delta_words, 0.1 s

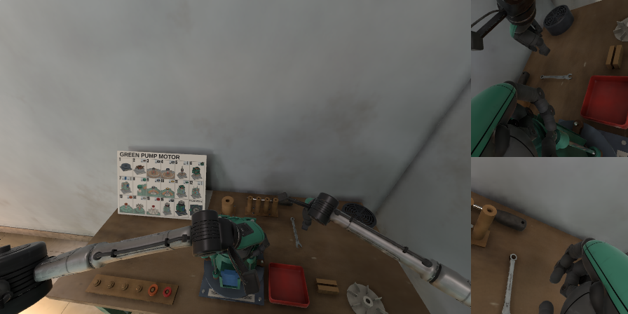R 253 549 386, 0 100 0, 44 0 90, 12, tips 17 28 106, 17 66 108, 6 43 74, -10 40 66, -21 39 60. L 39 480 234, 1 100 1, -78 1 -62, 0, tips 15 -37 106, 24 -57 109, 6 -45 69, -10 -41 62, -22 -40 56. Base. Camera 693, 0 57 82, 100 0 0

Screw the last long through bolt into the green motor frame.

R right 0 open 1t499500500i500500500m500500500l500500500 L right 1 down 2 tipaway 0t500488494i497513493m500500500r500500500l500500500 B500500500
